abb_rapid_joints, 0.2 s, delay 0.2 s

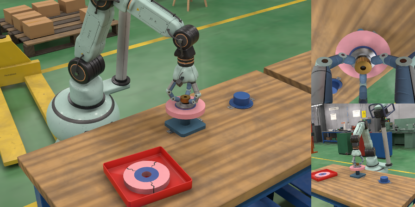R joints -24 9 96 -5 65 -162, 418 175 965, 0 0 -100, -99 -13 0, 41, tips 0 -28 133, 25 14 132, -25 14 132. Torso joints 144. Base. Camera 1614 -777 1786, -72 49 -48, 57 82 -2
MoveAbsJ [-23.6,8.6,96.3,-5.2,64.6,-161.8], vmax, fine, tool0;
g_MoveTo 40.6;
Set_thumb [0.0,-28.2,132.9];
Set_index [24.6,13.9,132.4];
Set_middle [-24.5,14.2,132.4];
Set_torso [144.1];
Set_base [0.0,0.0,0.0];

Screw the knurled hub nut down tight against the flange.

MoveAbsJ [-23.6,8.6,96.4,-5.2,64.6,-166.8], vmax, fine, tool0;
g_MoveTo 35.2;
Set_thumb [0.0,-23.2,132.9];
Set_index [20.6,11.9,132.4];
Set_middle [-20.5,12.2,132.4];
Set_base [-0.1,0.1,0.0];
